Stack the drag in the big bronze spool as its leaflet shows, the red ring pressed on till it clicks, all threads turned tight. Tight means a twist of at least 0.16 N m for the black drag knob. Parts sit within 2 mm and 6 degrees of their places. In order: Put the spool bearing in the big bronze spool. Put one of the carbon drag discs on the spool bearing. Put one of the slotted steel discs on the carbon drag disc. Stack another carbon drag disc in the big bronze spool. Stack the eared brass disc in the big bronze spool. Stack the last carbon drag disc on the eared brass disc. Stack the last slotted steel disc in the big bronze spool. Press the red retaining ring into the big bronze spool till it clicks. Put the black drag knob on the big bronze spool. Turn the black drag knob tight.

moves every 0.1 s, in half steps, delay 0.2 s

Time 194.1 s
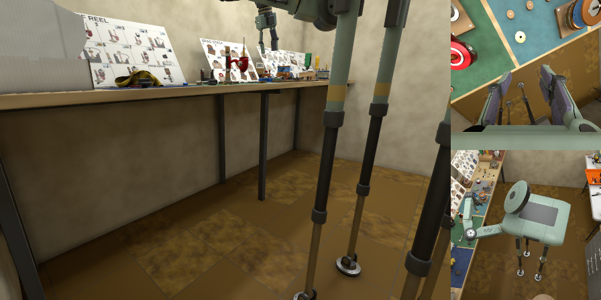C518 R548468545519596520585474546055e498429454

R414500412504454485500
R414500412504454485500
R415500411502452486500
R415500414502452486500
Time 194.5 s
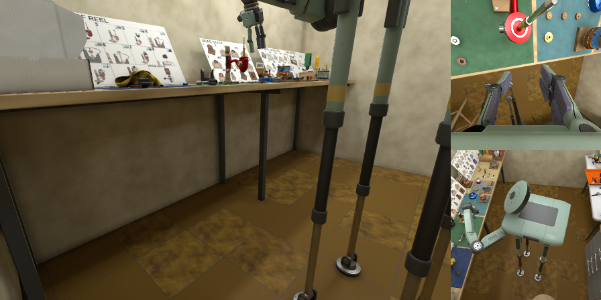C518 R533468529521594528565465567055e499436424

R416502416502454486500
R416502416504454485500e548536401
R415500414502454486500e549534413
R416500416503454488500
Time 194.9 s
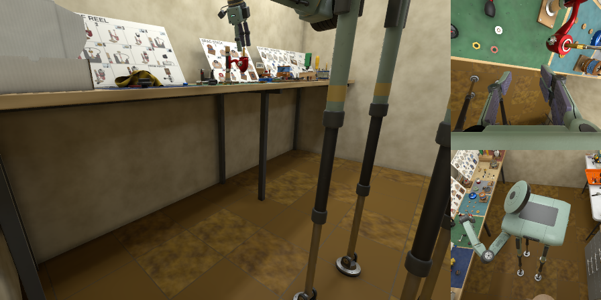C518 R515468511519591538535458584055e508443400

R413502415503452488500
R412504414502452486500
R412504416502454486500
R412504416503452488500
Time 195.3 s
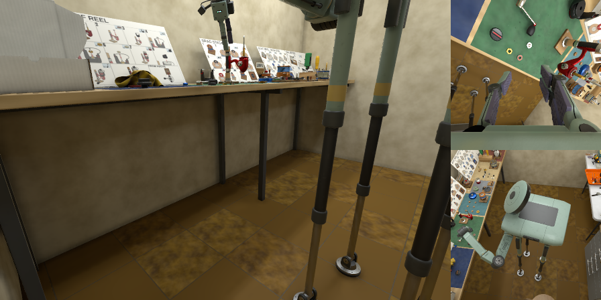C518 R495468491513587547497453588055e519448385

R414504417503452488500
R412504416505452486500
R410504415505452486500
R410504415503452488500
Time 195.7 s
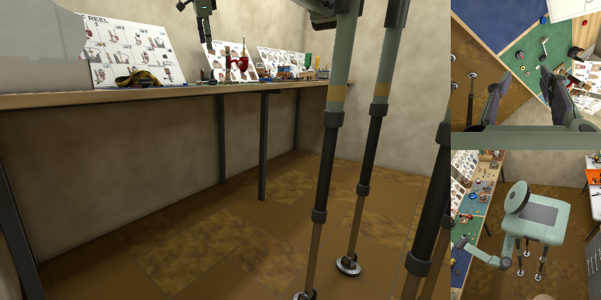C518 R477469474505585553463453580055e527450377

R410504415502452486500
R413504418503454488500
R410506415503452488500
R413504418503454488500
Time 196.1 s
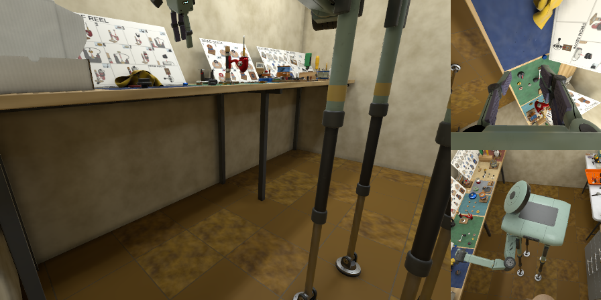C518 R461469459497583555438456564055e531450374

R419506423503464490500
R431508435501478494500
R451510455
R472510476
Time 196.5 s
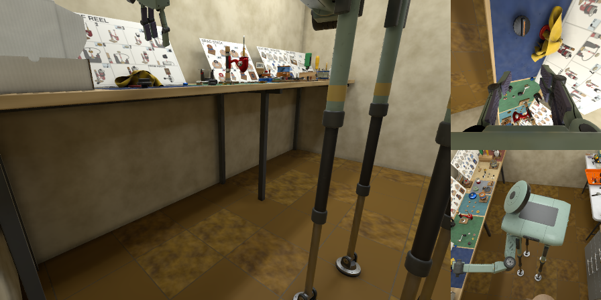C518 R444471442489583555419460543055e530448375

R490508493
hold
hold
hold
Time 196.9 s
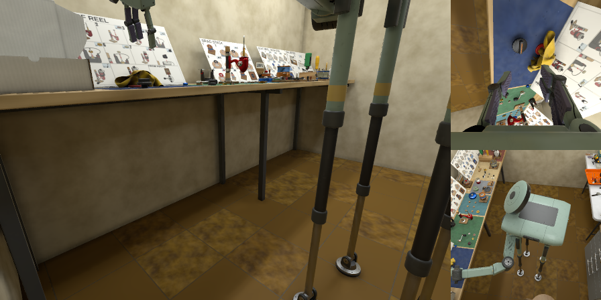C518 R439472437488583555418461541055e528449377

hold
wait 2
R484502505500500500477
R464504509503500500500
R448516524504502499500
